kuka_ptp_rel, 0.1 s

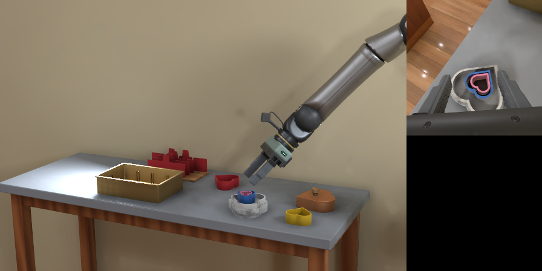R joints 34 40 30 104 -122 -16 -103, 674 -13 102, 58 39 -71, 56 -83 0, 62. Torso joints 483. Camera 31 1522 615, 45 -86 -23, -89 -45 -1

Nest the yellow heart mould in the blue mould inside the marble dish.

PTP_REL {A1 2.37, A2 -1.19, A3 3.82, A4 3.03, A5 3.89, A6 5.04, A7 -0.86}
